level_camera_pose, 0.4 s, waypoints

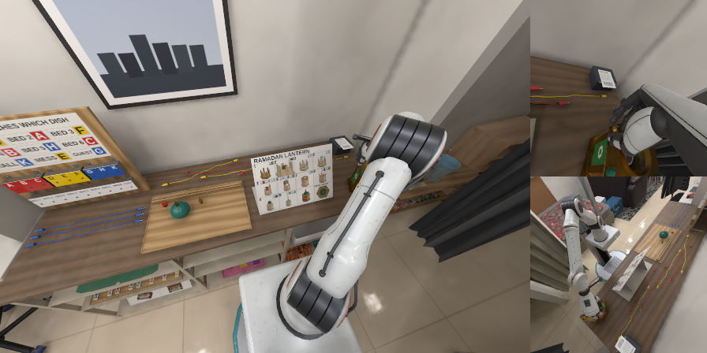R 514 648 698, 0 100 1, 43 -1 90, 15, tips 23 46 177, 36 85 178, 4 81 177, -14 59 88, -31 59 79. Base. Head -15 48. Camera 1597, 0 74 67, 100 0 0
R628662424500600501543499590015t500500500i500500500m500500500r500500500l500500500 B500500500 E500500

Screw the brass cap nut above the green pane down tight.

R629662424500600501543499590000t492513498i501484498m511500498
